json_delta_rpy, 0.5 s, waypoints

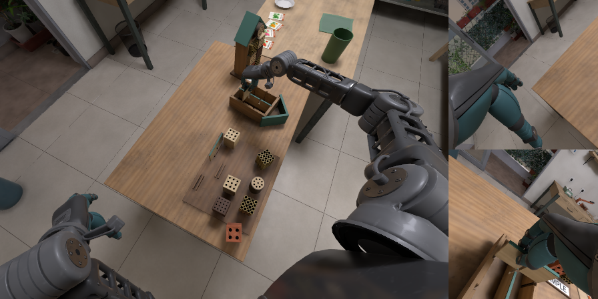R 556 -557 133, 7 -5 -100, 98 18 6, 1, tips 15 39 125, 24 55 125, 7 55 125, -10 43 56. L 439 130 318, 0 0 -100, -100 0 0, 96, tips 15 12 123, 21 -106 124, 4 -106 125, -13 -107 122. Base. Camera 202 -43 794, 29 -30 -91, -71 -70 0

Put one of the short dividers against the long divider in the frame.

{"right": {"position": {"x": 0.7, "y": -1.9, "z": -6.8}, "rotation": {"roll": 0.0, "pitch": 0.0, "yaw": -1.0}, "grip": 0.00, "thumb": {"thumb_x": 0.7, "thumb_y": 12.9, "thumb_z": -4.5}, "index": {"index_x": -1.1, "index_y": -5.4, "index_z": -2.0}, "middle": {"middle_x": -1.1, "middle_y": -6.8, "middle_z": -3.1}, "ring": {"ring_x": 0.0, "ring_y": -0.9, "ring_z": -0.1}}, "left": {"position": {"x": -0.3, "y": -0.4, "z": 0.0}}, "base": {"forward": 0.2, "left": 0.1, "turn_left": 0.0}}
